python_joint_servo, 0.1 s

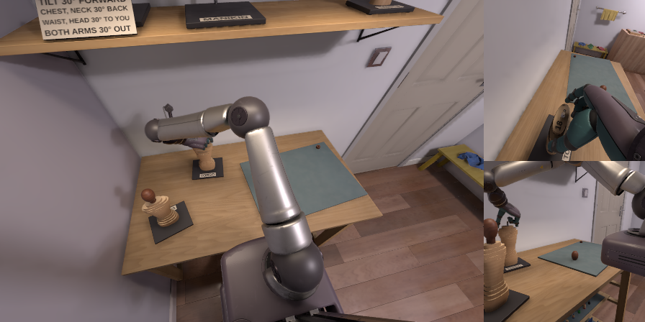R joints -9 57 46 73 102 -94 -11, 619 200 216, 46 -4 -89, -9 -100 0, 56, tips 15 -2 125, 15 94 126, 6 44 74, -10 40 65, -22 39 58. Torso joints 686. Base. Camera 17 139 805, 61 -13 -79, -21 -98 0
arm.servo_j([-0.165, 0.993, 0.806, 1.274, 1.778, -1.632, -0.185])
arm.gripper.move(0.056)
arm.move_thumb(0.015, -0.002, 0.125)
arm.move_index(0.015, 0.094, 0.126)
arm.move_middle(0.006, 0.044, 0.074)
arm.move_ring(-0.010, 0.040, 0.065)
arm.move_little(-0.022, 0.039, 0.058)
torso.move(0.686)
base.move(0.000, 0.000, 0.000)

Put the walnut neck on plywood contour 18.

arm.servo_j([-0.137, 0.933, 0.831, 1.376, 1.800, -1.636, -0.140])
arm.gripper.move(0.052)
arm.move_thumb(0.015, -0.001, 0.125)
arm.move_ring(-0.010, 0.040, 0.066)
arm.move_little(-0.021, 0.039, 0.059)
